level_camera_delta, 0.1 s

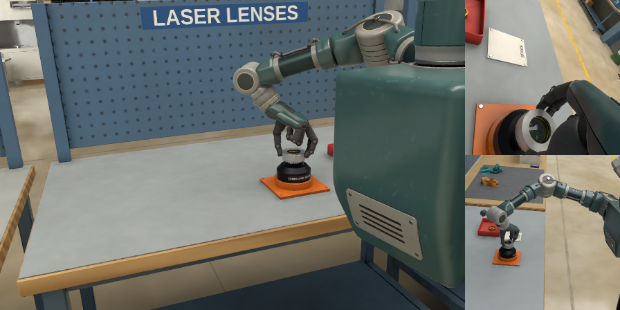R 146 335 1041, 2 100 0, 97 -2 -25, 53, tips 14 12 124, 24 81 125, 6 80 125, -10 43 56, -22 42 51. Base. Camera 432, -1 31 95, 100 4 0

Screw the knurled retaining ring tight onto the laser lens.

R501500501500494500502t501499500i500502500m500502500r500499500l501499501 B500500500
